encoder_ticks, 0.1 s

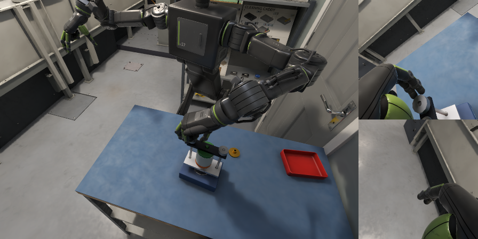R joints 63 68 -29 118 62 -108 53, 438 -375 271, -1 0 -100, 92 -39 -1, 96, tips 15 -12 123, 24 105 124, 6 106 125, -10 40 66, -21 39 60. L joints 100 57 -94 78 122 -72 -51, 531 287 203, -1 0 -100, -36 93 1, 37, tips 15 -21 124, 24 -73 126, 6 -73 125, -10 -40 66, -22 -39 59. Torso joints 458. Base. Camera 829 422 639, -57 -37 -74, -57 82 2
2764,2821,1719,3393,2757,817,2656,96,15,-12,123,24,105,124,6,106,125,-10,40,66,-21,39,60,3187,2695,984,2933,3439,1232,1470,37,15,-21,124,24,-73,126,6,-73,125,-10,-40,66,-22,-39,59,458,0,0,2048

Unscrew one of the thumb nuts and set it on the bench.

2764,2822,1719,3394,2758,818,2656,96,15,-12,123,23,106,124,6,106,125,-10,40,66,-21,38,60,3149,2587,1032,2746,3498,1019,1160,37,15,-21,124,24,-73,126,6,-73,125,-10,-40,66,-21,-39,58,458,0,0,2048
